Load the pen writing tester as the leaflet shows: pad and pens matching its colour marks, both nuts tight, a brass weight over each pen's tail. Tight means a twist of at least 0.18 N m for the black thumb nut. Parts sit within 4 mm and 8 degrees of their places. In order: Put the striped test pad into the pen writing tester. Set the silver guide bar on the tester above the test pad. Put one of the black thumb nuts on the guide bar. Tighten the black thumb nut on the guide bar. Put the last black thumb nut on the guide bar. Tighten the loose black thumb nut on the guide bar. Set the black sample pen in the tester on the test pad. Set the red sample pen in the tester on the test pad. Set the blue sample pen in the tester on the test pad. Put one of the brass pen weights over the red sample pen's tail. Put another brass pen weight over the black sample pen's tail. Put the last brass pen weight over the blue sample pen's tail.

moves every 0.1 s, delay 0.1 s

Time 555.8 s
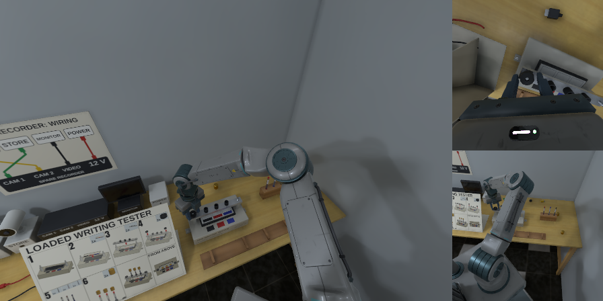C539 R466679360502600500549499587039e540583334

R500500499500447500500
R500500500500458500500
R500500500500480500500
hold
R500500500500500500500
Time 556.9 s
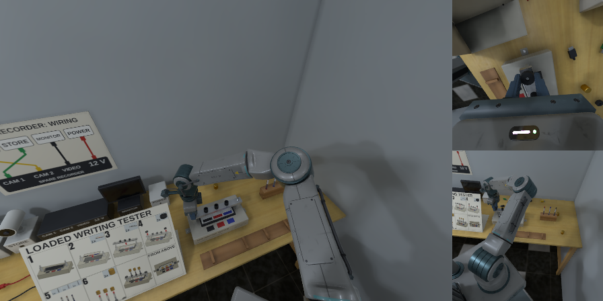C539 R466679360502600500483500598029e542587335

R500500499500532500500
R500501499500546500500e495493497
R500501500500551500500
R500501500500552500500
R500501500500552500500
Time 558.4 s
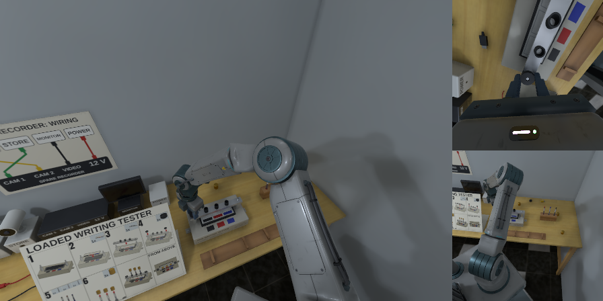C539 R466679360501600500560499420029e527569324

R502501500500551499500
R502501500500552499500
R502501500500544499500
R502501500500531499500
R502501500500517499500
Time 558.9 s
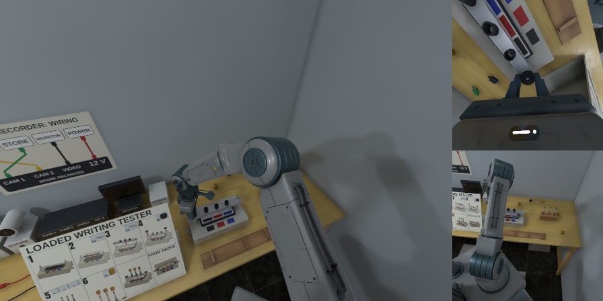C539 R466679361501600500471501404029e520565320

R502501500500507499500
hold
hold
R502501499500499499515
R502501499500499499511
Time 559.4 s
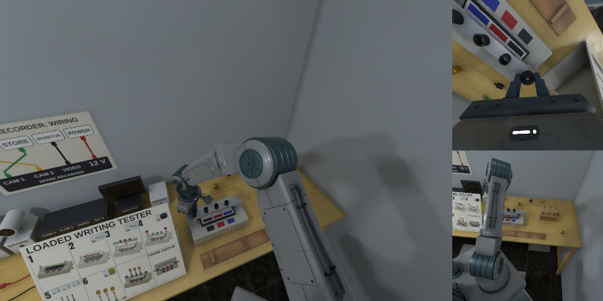C539 R466679361501600500465501406029e519565319

R502501500
R500500500
R499499499500496500500
R499499499500477500500
R500499500500457500500
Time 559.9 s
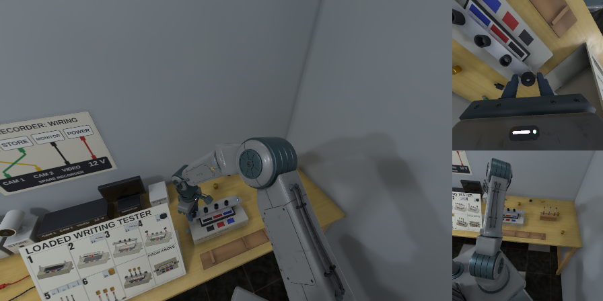C539 R466679360502600500472501404040e520565320

R501500500500448500500
R500500500500446500500
R500500500500446500500
R500500500500447500500
R501500500500447500500
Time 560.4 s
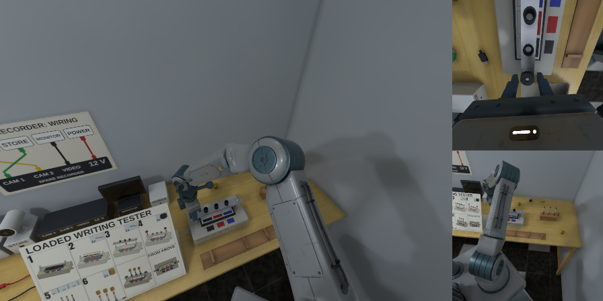C539 R466679360502600501572499430040e528570326

R500499500499446500500
R500500500499446500500
R500500500500447501500
R501500500500447501500
R501500500500447500500
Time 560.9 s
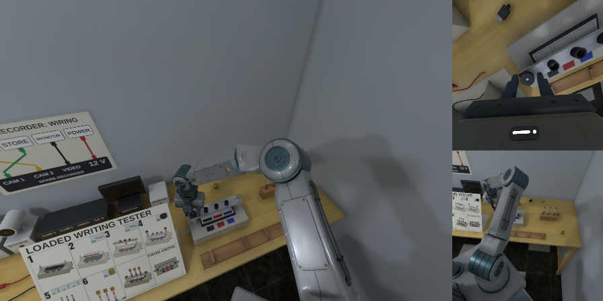C539 R466679360501600500599499514040e536577331

R500500501500446500500
R500500500500446500500
R500500500500447500500
R500500500500447500500
R500500500500446500500
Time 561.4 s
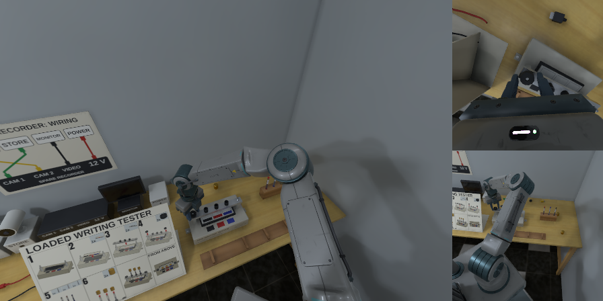C539 R466680360502600500530500595040e540584334

R501500499500450500500
R501500499500469500500e506510504
hold
hold
R500500500500500500500
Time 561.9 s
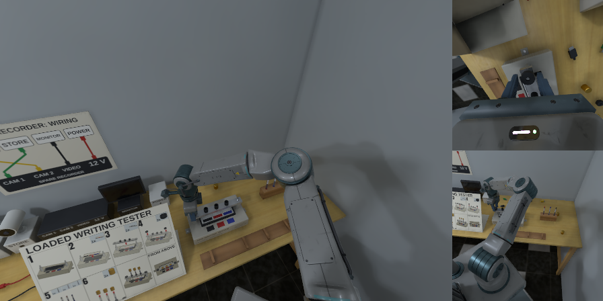C539 R466680360502600500483500599040e543588336

hold
hold
R500500500500500500460
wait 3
R499499500
hold
hold
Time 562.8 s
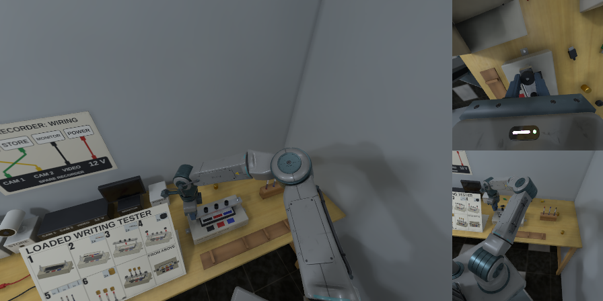C539 R466680360502600500482501598029e542588336

hold
R500500499500504500500
R500500499500523500500
R500500500500543500500
R500500500500553500500
R500500500500554500500
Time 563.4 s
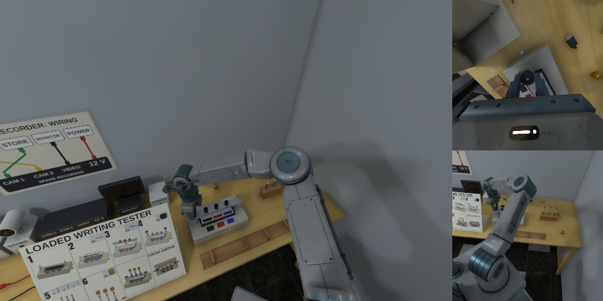C539 R466680360502600500526500597029e540584334

R500500500500554500500
R500500500500555500500
R500500500500555500500
R501500501500554500500
R501500501500554500500
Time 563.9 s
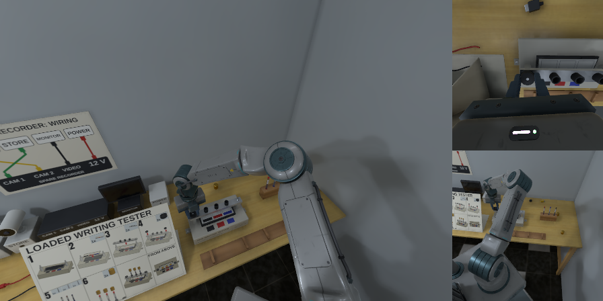C539 R466680360501600500596499527029e535577330

R501500501501555500500e490489493
R501500501501556500500
R501500500500554500500
R501500500500541500500
R501500500500526500500
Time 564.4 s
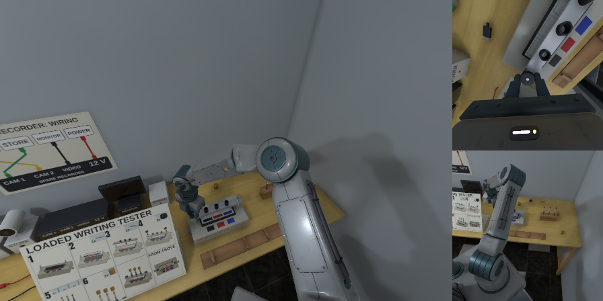C539 R466680360501600501576499436029e530571326

R501500500500514500500
R501500500
hold
hold
R501500500500502500515
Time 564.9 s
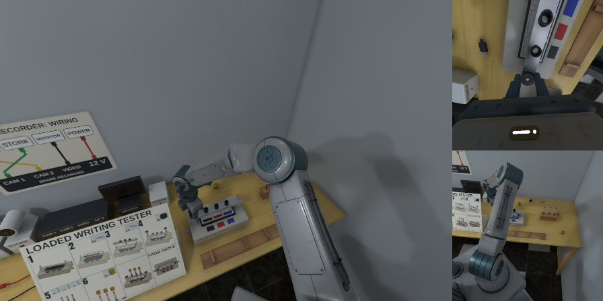C539 R466680360501600501566500424029e529570326

R501500500500502500511
hold
hold
R499500499500492500500
R499499499500478500500
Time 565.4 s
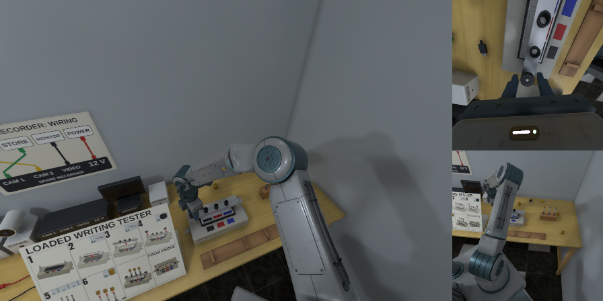C539 R466680360501600501571499430040e529571326

R500499500500469500500
R500498500500466500500
R500493500500473499500
R501484500501487499500
R505479509505496499500
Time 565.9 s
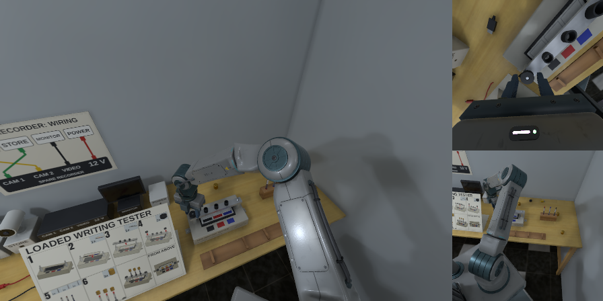C539 R466676360502600501594498466040e533572327

R511482523511498497500
R517488537514497495500
R522492547513497496500
R526494552511498497500
R528496554510499497500
